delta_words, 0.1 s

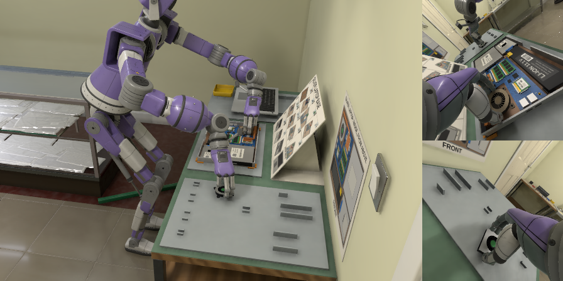R 71 828 1084, 0 100 0, 18 0 -98, 53, tips 15 12 124, 24 80 125, 6 80 125, -10 40 61. L 180 823 1509, 1 100 0, 16 0 99, 53, tips 15 -12 125, 23 -80 126, 6 -80 125, -10 -40 62. Base. Camera 1654, 1 51 86, 100 -2 0

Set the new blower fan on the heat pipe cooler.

R up 12 close 15t501515498i499492499m500493499r500500498 L up 11 away 1 tipaway 0 close 15t501486499i499507500m500509498r500500497 B500500500
